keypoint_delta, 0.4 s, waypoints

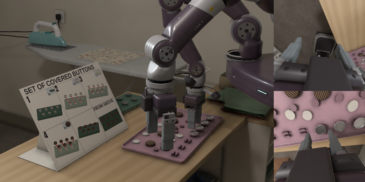R 222 659 1519, 1 100 0, 48 -1 88, 47. L 57 464 985, 0 100 0, -32 0 95, 94. Base. Camera 1503, 0 33 94, 100 0 0

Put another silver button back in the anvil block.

R501538504501500499501500499 L500500501 B500500500
